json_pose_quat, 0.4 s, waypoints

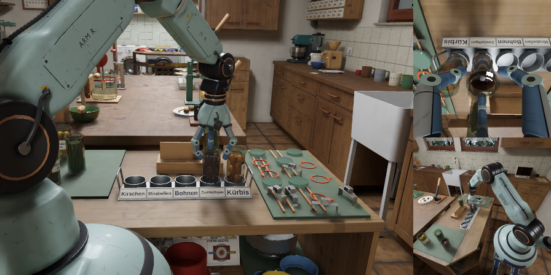R -373 -490 119, 1 -7 -100, 87 -50 4, 66, tips 0 -41 147, 36 20 146, -36 21 146. Base. Camera -261 451 465, -10 -95 -30, -100 9 3
{"arm": {"position": [-0.373, -0.490, 0.119], "rotation": [0.030, 0.866, 0.500, -0.014], "gripper": 0.066, "thumb": [0.000, -0.041, 0.147], "index": [0.036, 0.020, 0.146], "middle": [-0.036, 0.021, 0.146]}, "base": [0.000, 0.000, 0.000]}

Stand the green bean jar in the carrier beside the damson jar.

{"arm": {"position": [-0.324, -0.503, 0.183], "rotation": [0.028, 0.866, 0.500, -0.014], "gripper": 0.070, "thumb": [0.000, -0.043, 0.147], "index": [0.038, 0.021, 0.146], "middle": [-0.038, 0.022, 0.146]}}
